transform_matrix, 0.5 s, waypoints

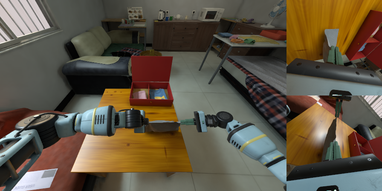R 519 -242 698, 13 92 -36, 70 17 69, 2. L 516 -5 698, 41 -23 -88, 91 0 43, 2. Base. Head 0 45. Camera 220 0 1233, 71 0 -71, 0 -100 0
right matrix: -0.699 0.703 0.132 0.519 0.345 0.169 0.923 -0.242 0.627 0.691 -0.360 0.698; gripper: 0.002
left matrix: 0.100 0.905 0.413 0.516 0.973 -0.002 -0.233 -0.005 -0.210 0.425 -0.881 0.698; gripper: 0.002
base: 0.000 0.000 0.000
head: 0.001 0.787

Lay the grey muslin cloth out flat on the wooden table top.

right matrix: -0.874 0.481 0.068 0.423 0.228 0.283 0.932 -0.242 0.429 0.830 -0.356 0.610; gripper: 0.000
left matrix: 0.112 0.818 0.565 0.418 0.980 0.002 -0.198 -0.005 -0.162 0.576 -0.801 0.611; gripper: 0.000
head: 0.003 0.787
